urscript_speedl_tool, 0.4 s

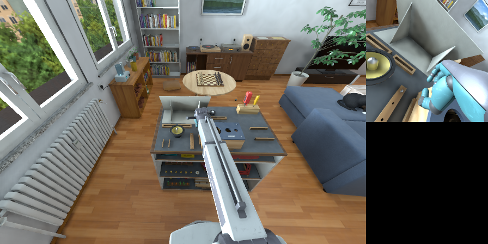R 105 731 745, 1 100 -1, 3 1 100, 5, tips 17 31 104, 18 65 105, 6 36 86, -8 31 78, -18 33 70. Base. Camera 879, 0 69 73, 100 0 0

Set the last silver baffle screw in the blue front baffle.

speedl(in_tool([0.058, -0.012, 0.139, 0.00, 0.00, 0.00]), a=5)
rq_move(242)
set_thumb([0.000, 0.000, 0.000])
set_index([0.000, 0.000, 0.000])
set_middle([0.000, 0.000, 0.000])
set_ring([0.000, 0.000, 0.000])
set_little([0.000, 0.000, 0.000])
set_base([0.000, 0.000, 0.000])
